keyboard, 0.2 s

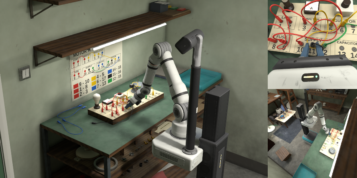R -34 1271 2585, -56 77 32, 49 0 87, 23. Base. Camera 1337, 0 40 92, 100 -1 0

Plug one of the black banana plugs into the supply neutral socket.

> d7 r10 s4
